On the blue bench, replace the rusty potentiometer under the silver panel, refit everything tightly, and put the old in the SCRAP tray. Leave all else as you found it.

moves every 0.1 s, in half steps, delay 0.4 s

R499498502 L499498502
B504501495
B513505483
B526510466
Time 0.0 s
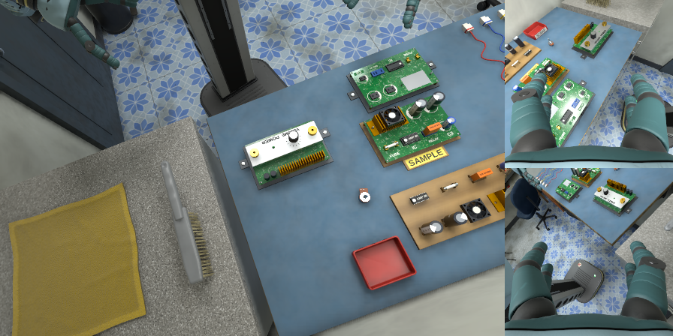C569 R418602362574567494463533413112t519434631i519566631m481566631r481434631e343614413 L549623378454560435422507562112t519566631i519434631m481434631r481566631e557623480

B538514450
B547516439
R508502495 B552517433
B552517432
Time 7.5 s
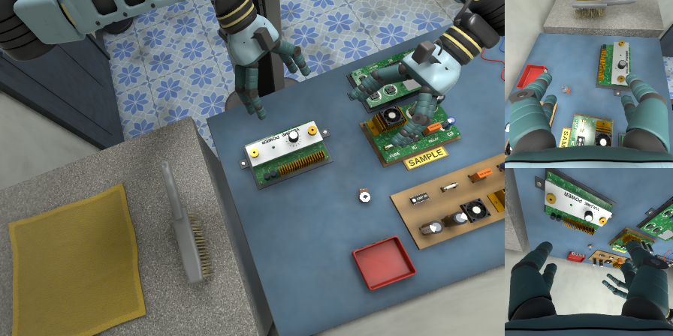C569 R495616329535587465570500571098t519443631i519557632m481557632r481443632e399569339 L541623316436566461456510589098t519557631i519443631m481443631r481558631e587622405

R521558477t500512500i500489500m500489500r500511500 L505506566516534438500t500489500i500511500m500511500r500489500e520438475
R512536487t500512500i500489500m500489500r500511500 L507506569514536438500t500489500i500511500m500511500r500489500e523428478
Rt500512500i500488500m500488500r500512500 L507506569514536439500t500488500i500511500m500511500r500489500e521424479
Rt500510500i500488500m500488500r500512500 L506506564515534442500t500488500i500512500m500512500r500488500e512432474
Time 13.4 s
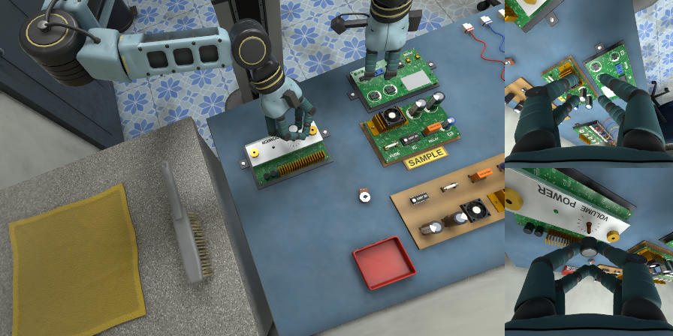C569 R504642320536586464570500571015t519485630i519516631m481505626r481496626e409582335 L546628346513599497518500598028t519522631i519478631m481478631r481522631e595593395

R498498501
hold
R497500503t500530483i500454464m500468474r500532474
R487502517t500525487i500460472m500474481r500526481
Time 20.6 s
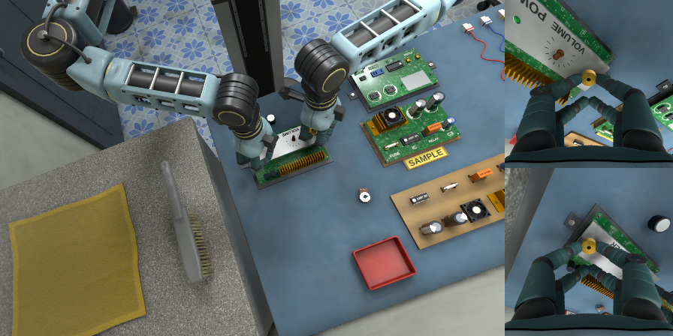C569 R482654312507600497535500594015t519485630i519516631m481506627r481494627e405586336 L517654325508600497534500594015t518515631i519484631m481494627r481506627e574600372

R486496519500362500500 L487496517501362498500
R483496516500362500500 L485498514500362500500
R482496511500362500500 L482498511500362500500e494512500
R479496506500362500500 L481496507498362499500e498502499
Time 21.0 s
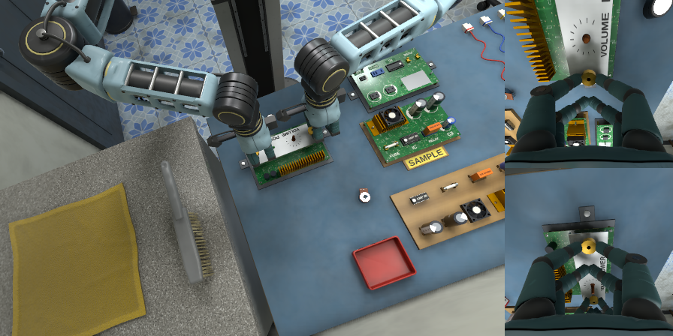C569 R482653316507600503455500589015t519485630i519516631m481506627r481494627e405586336 L517654328507600504455500589014t518515631i519484631m481494627r481506627e573603373

R479496502500362500500 L480496504498362499500t500487495i500518493m500507497r500493497
R480496498500362500500 L480496498500362500500
R480496496500364500500 L481496494500364500500
R483496493498374499500 L483496493500374500500t500488495i500517492m500506497r500494497
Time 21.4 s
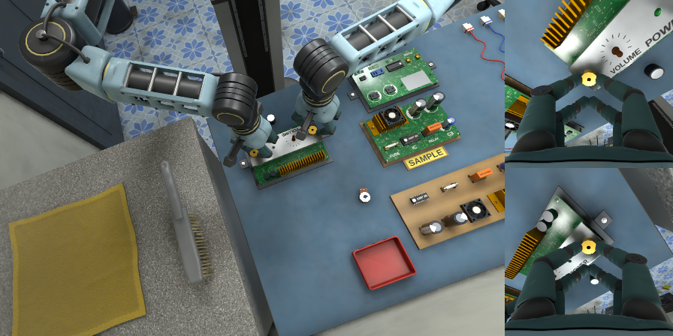C569 R479653318503600508407500536015t519485630i519515631m481506627r481494627e405586336 L515654331503600508407500536014t518515631i519485631m481494627r481506627e572606373

R486496492498388499500e502486499 L488496492500388500500i500516493m500505498
R492496493500416500500e500488500 L492496493500414500500t500489496r500495498
R495496496500444500500 L495496496500442500500
R496496499500470500500 L498496499498470499500i500515494m500505498
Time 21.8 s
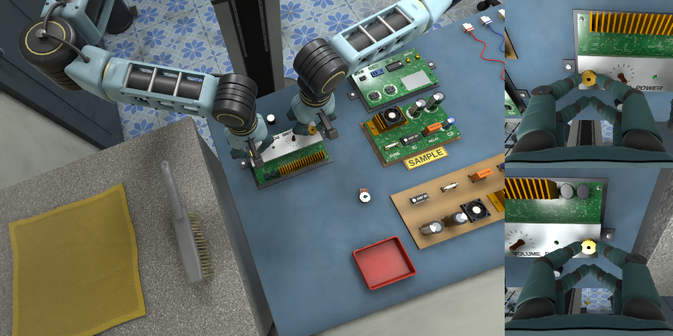C569 R475653318496600508415501447015t519485630i519515631m481506627r481494627e405585336 L510654330496600508415500447015t518515631i519484631m481494627r481506628e571609374

Lm500504498r500496498
R499496502
Lt501490496i499514494m500503498
Lr500497498
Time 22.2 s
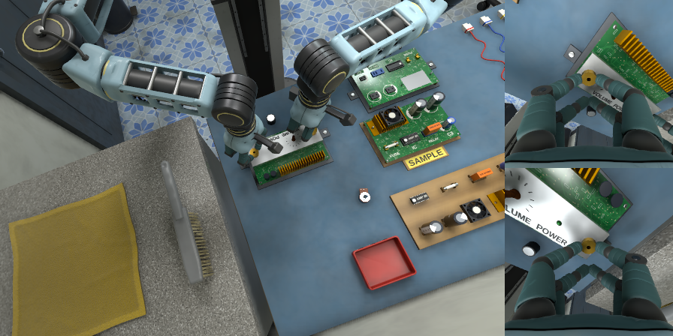C569 R474653316493600505450501414015t519485630i519515631m481506627r481494627e406584336 L509653328492600505450501413015t518515631i519484631m481494628r481506628e571610375

L499498502
hold
hold
hold
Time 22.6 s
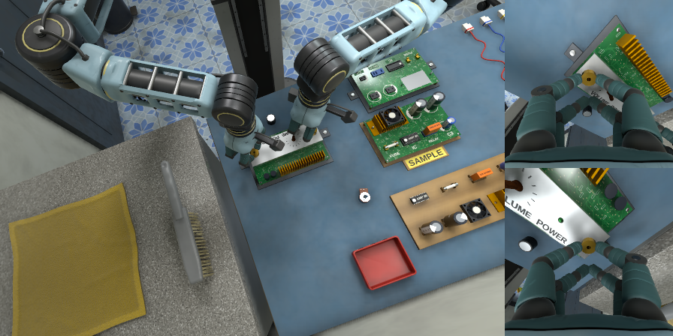C569 R474653316493600505453501412015t519485630i519515631m481506627r481494627e406584336 L509653328492600504452500412015t518515631i519484631m481494628r481506628e571610375

L499498502
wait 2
Rm500492496r500508496
Rt500512496i500481492m500493496r500507496 Lt500491497i500514494m500503499r500497499
R499496502500502500500t500506498i500491497m500497498r500503498 L501498504500502500500t500496499i500507498m500501500r500499500
R501496504500506500500t500499500i500501500m500502500r500498500 L503496505500506500500t500501500i500499500m500499500r500501500
R503496505498524499500t500498500i500502500m500504500r500496500 L504496507500524500500t500502500i500498500m500498500r500502500
R503496509498552499500t500496500i500504500m500506501r500495501 L506496508500550500500t500504500i500495500m500496500r500504500
R509498511500584500500t500495500i500505500m500510502r500490502 L509498511500584500500t500505499i500494499m500491501r500509501
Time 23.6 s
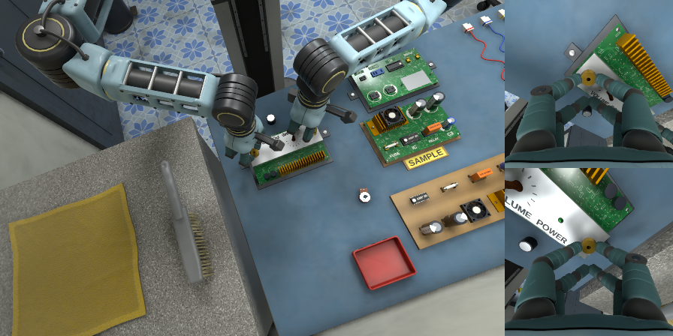C569 R474653316493600505452501412015t519484631i519515631m481506627r481494627e406584336 L509654328493600504452500412015t519515631i519484631m481494627r481507627e571610375

R512500514500614500500t500495500m500511503r500489503 L513500512500612500500t500505500i500496500m500489503r500510503
R517502511500632500500t500498500m500509502r500490502 L517500511500632500500t500503500m500490503r500510503
R518500510500640500500i500501500m500506502r500493502 L521500508500640500500t500501500m500493502r500507502
R520500504500642500500m500504501 L522500504498644499500
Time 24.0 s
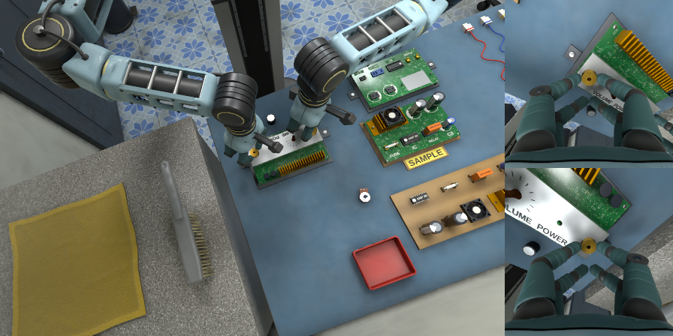C569 R474653317494600505436500423022t519481631i519519631m481510628r481490628e406584336 L509653329493600506436500423022t519519631i519481631m481491628r481510628e572609374

R521498500500644500500m500502501e500498500 L520500502500644500500
R520500496500644500500 L518498495500644500500m500498500r500502500
R517500493500644500500 L517500493500642500500
R514500488498644499500 L514500488500642500500
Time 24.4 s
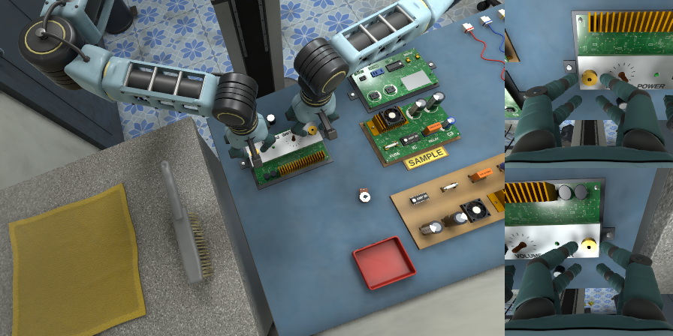C569 R477653318499600508400500490028t519478631i519522631m481520630r481479630e405586336 L513653331499600509401500490029t519523631i519477631m481480631r481520631e573605373

R511500484498644499500 L513500485500644500500
R507498483500642500500 L508498481500644500500
R503498482500642500500 L504498480500644500500
R499500481500642500500 L499498481500642500500
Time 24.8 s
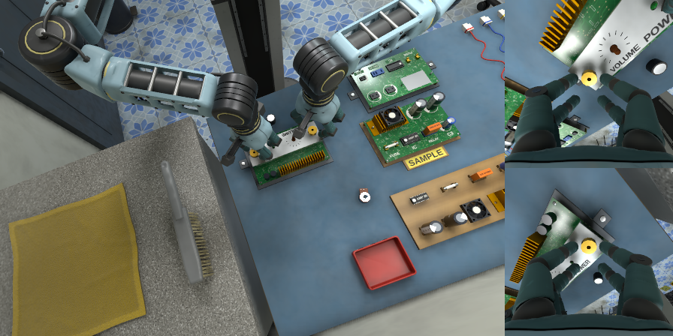C569 R481653317506600506428500570028t519478631i519522631m481522631r481478631e405586336 L516654330506600506428500569029t519523631i519477631m481478631r481522631e574601372

R495500482500642500500 L494500484500640500500
R492500485500624500500 L492500485500622500500
R493500489500596500500e504496499 L493500489500596500500
R493500496500560500500 L495498494500560500500
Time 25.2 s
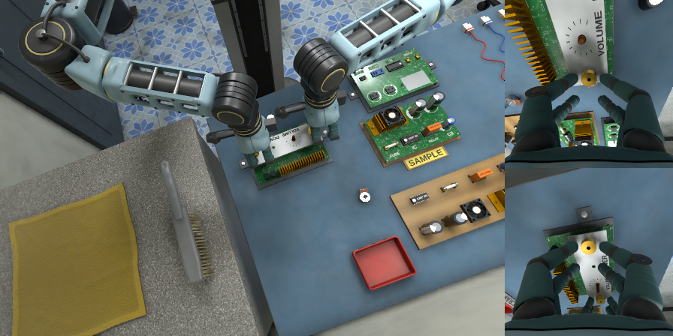C569 R482653314508600499506500600028t519478631i519522631m481522631r481478631e405586336 L517654326508600499506500600029t519523631i519477631m481478631r481522631e575597372

R496498499500530500500 L496498499500530500500
hold
R499498502
hold
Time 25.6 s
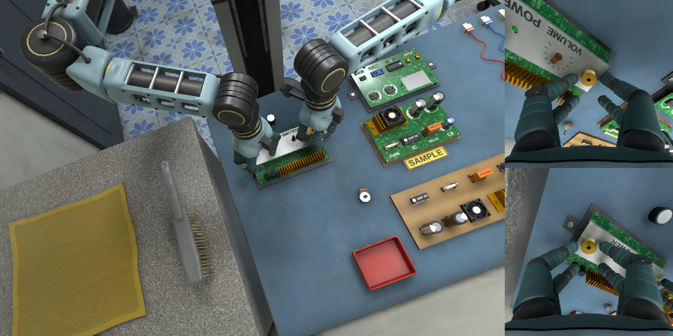C569 R481654311506600495565500576028t519478631i519522631m481522631r481478631e406586336 L516654323506600495565500576029t519523631i519477631m481478631r481522631e575595371

Ri500498500m500499500r500501500 Lt500499500i500501500
Rt500504500i500495500m500495500r500504500 Lt500495500i500505500m500504500r500496500
R499498502498498499500i500495500
Rt500504500i500495500m500495500r500504500 Lt500495500i500505500r500496500
R499500502498496499500t500504500i500495500m500495500r500504500 L501498502498498501500t500495500i500505500m500504500r500496500
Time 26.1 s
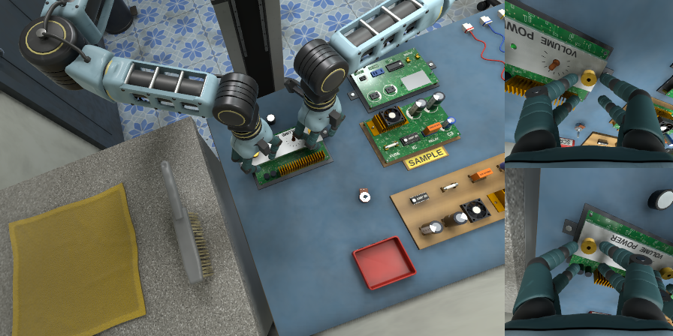C569 R481654311505600494575500566028t519478631i519522631m481522631r481478631e406585336 L516654323506600494574500567029t519522631i519478631m481478631r481522631e575595371

R501500502500486500500t500504500i500499500r500504500 L501498504498486501500t499500500i500501500m500504500r500496500
R503500505500470500500t500502499i500494498m500496498r500504499 L503500505500470500500t500501500r500496501
R505498510500440500500t500506498i500487495m500491496r500509497 L505500510500440500500t500497499i500506498m500502499r500498499e498516501
R506498514500408500500t500509496i500482492m500486494r500513494 L507498512500406500500t500492497i500512496m500507497r500492497
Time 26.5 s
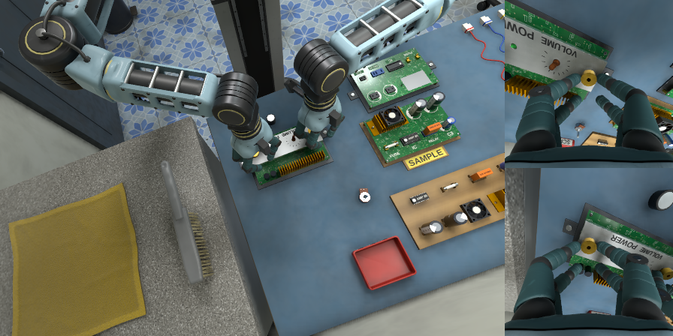C569 R481653311505600493574501567019t519482631i519518632m481516631r481482631e406585336 L516654323505600494574500567019t519517631i519482631m481482631r481518631e575595371

R505498518500382500500m500489495 L507498519500382500500t500488496i500517493m500513495r500487494
R504498520500370500500t499510496i500482493m500492496r500509496 L504498522500370500500i500517493m500512495
R500496521501364498500m500494498r500506498 L499498523500364500500t500489496i500517493r500492496
R496496522500362500500 L496496522500362500500m500505498r500495498
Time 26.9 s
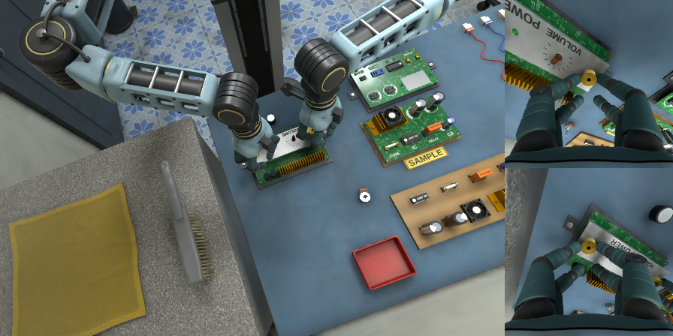C569 R482654311507600495556500583016t519483631i519516631m481510629r481489629e406586336 L517654324507600495557501582017t519517631i519483631m481485630r481514631e575596371

R492496521500362500500t500510497e500494500 L492496521500362500500
R488496519500362500500 L490496520500362500500
R485496516500362500500 L487496517500362500500
R483496514500362500500 L483496514500362500500
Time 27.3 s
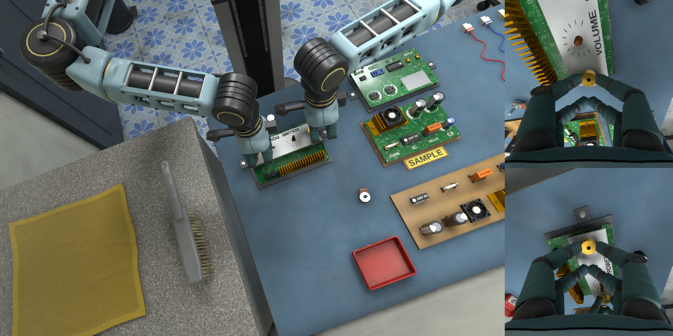C569 R482654315509600501482500598015t518484630i519516631m481505627r481493627e405586336 L517654327508600501482501598015t518515631i519484631m481493627r481506627e575599372

R481496509500362500500 L481496509500362500500
R480496504500362500500 L480496504500362500500
R479496502500362500500 L481496501500362500500
R480496498500362500500 L480496498500364500500
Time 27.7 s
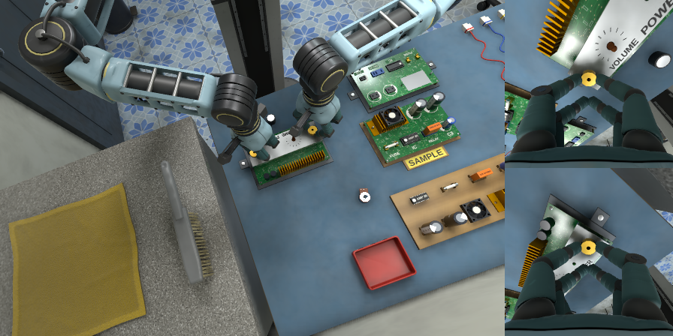C569 R480653318504600508410500544015t519484631i519515631m481505628r481493628e405586336 L515654330504600507410501544015t518516631i519484631m481493627r481506627e573603373

R483496495500368500500 L483496495500370500500e492526506
R486496492500380500500e507490498 L486496492500380500500
R490496493498404499500 L490496493500404500500
R493496496498432499500 L493496496498432499500
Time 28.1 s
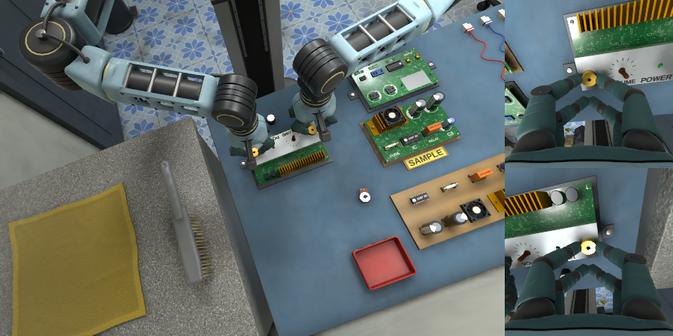C569 R476653318497600509407500463015t519484631i519515631m481505628r481493628e406586336 L511654330497600508407501463015t518516631i519484631m481493627r481506627e572606373

R496496499500460500500 L496496499498460499500
hold
R499496502500494500500
hold
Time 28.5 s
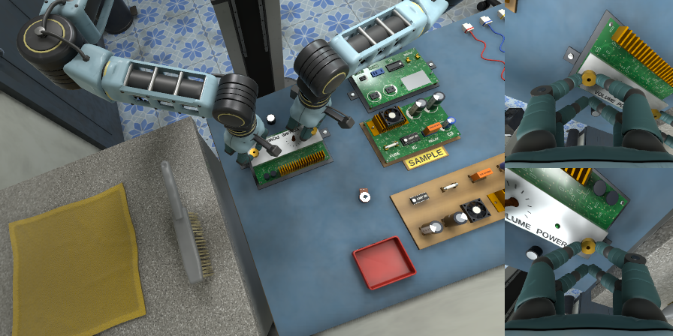C569 R474653316493600505446500416015t519484631i519515631m481505628r481493628e406584336 L509654329493600506445501416015t518515631i519484631m481493627r481506627e571610374

hold
R499496504498504499500t500508497i500488495m500496498r500505498 L501496504500504500500t500492498i500512496m500503499r500497499
R501496504498512499500t500502499i500496499m500499499r500501499 L501496504500510500500t500498500i500504499m500501500r500499500
R502496507500536500500t500499500i500501500m500501500r500499500 L504496507500534500500t500501500i500499500m500499500r500501500
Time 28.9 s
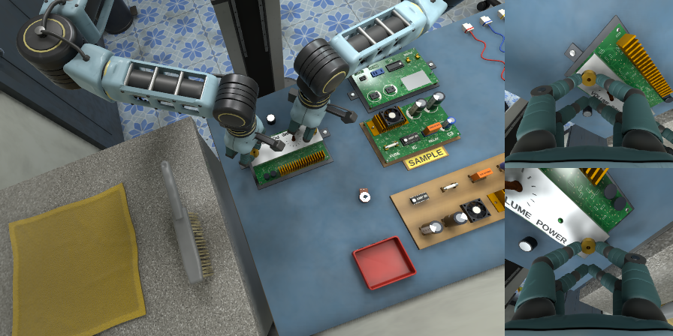C569 R474653316492600505453500412015t519484631i519515631m481505628r481493628e406584336 L509654328493600505452500412015t518516631i519484631m481493627r481506627e571610374

R505496510500564500500t500497500i500503500m500503500r500496500 L507498511498564499500t500503500i500497500m500497500r500503500
R511498514500596500500t500495500i500505500m500507501r500493501 L511498512498598499500t500505499i500495499m500493500r500507500
R515500513500622500500t500494500i500506499m500512502r500490502 L515498513500622500500t500505499i500494499m500490502r500510502
R517500511500636500500t500497500i500504499m500512502r500491502 L518500510500636500500i500496500m500490503r500511503
R519500506500642500500m500509502r500493502 L521500506500642500500t500501501m500492503r500509503
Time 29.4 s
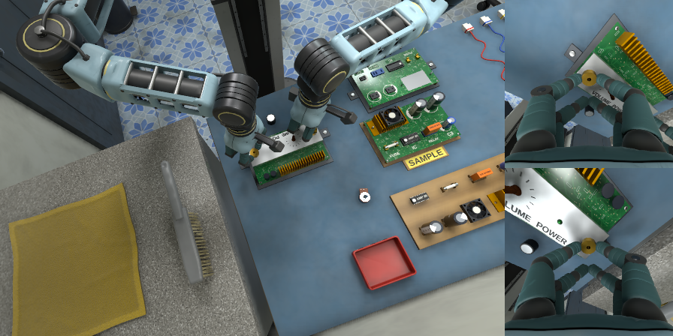C569 R474653316493600505442500419019t519482631i519517632m481506628r481492628e406584336 L509653329493600506442500419018t518518631i519483631m481492628r481507628e572609374

R520500502498644499500t500501500m500506501r500495501e500500500 L520500502500642500500t500500501m500494502
R519500499498644499500m500504501 L519498499500644500500
R518500495500644500500i500499500 L518498495500644500500r500502500
R517498491500642500500 L517498491500644500500
